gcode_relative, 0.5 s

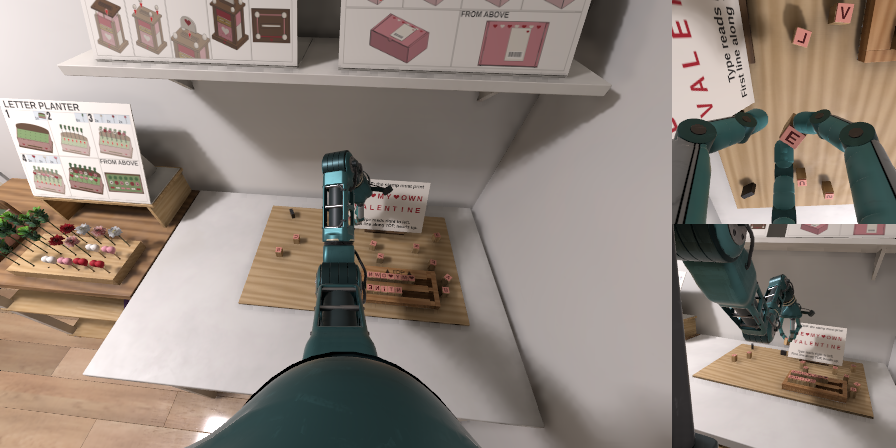R 639 2 134, 0 -1 -100, -83 56 0, 25, tips 0 -25 153, 16 9 153, -16 9 153. Base. Camera 107 7 725, 64 6 -76, 9 -100 0

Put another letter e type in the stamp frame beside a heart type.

G91 G1 X-72.7 Y-114.0 Z-1.4 A-3.3 B0.5 C-29.4 S10.5
